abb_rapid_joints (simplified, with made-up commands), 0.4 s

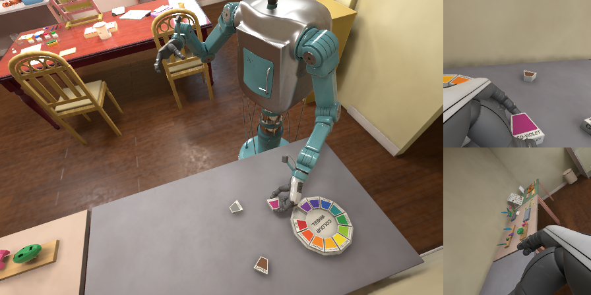R joints 21 37 4 139 56 -65 100, 465 -174 407, 32 94 -14, 92 -34 -19, 96, tips 15 -12 123, 21 106 124, 4 106 125. L joints -12 13 26 105 21 -36 58, 434 454 37, 66 -32 -68, -44 -90 0, 25, tips 15 -18 124, 15 -73 125, 6 -43 70. Torso joints 333. Base. Camera 733 652 867, -29 -54 -79, -80 59 -11
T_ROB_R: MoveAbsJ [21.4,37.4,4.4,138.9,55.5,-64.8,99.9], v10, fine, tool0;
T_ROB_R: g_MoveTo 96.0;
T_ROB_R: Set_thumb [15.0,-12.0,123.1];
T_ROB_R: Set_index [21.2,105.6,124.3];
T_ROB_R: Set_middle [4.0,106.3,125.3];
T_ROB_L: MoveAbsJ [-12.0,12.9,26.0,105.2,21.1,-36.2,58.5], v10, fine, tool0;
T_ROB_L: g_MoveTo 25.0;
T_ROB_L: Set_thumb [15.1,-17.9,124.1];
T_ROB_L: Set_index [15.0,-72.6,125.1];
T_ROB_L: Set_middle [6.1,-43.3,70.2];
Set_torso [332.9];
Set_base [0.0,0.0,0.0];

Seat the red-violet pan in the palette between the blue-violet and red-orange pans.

T_ROB_R: MoveAbsJ [21.3,37.4,4.4,138.9,55.5,-64.7,99.9], v10, fine, tool0;
T_ROB_L: MoveAbsJ [-10.0,6.0,28.7,115.1,1.7,-46.8,74.1], v150, fine, tool0;
T_ROB_L: g_MoveTo 10.2;
T_ROB_L: Set_thumb [16.2,-29.2,122.4];
T_ROB_L: Set_index [16.2,-62.5,123.1];
T_ROB_L: Set_middle [6.1,-43.3,65.7];
Set_base [0.1,0.0,0.0];
